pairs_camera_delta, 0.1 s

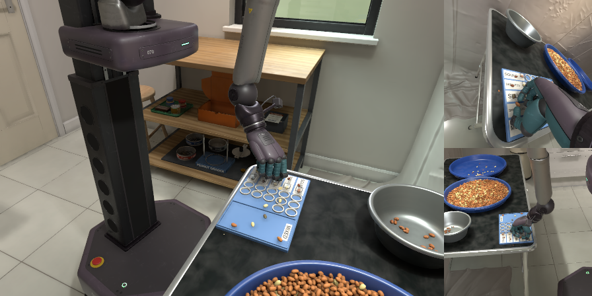R 129 81 807, 0 87 49, 55 41 -73, 5, tips 18 33 106, 18 61 108, 6 44 74, -10 40 66, -22 39 60. Base. Camera 486, 1 -86 -51

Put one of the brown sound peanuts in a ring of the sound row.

position x=+0 y=+0 z=+0 rotation rx=+0.0 ry=+0.2 rz=+0.2 grip=-5 thumb thumb_x=+0 thumb_y=+5 thumb_z=+0 index index_x=+0 index_y=-5 index_z=+0 middle middle_x=+0 middle_y=+0 middle_z=+0 ring ring_x=+0 ring_y=+0 ring_z=+0 little little_x=+0 little_y=+0 little_z=+0 | base forward=+0 left=+0 turn_left=+0.0
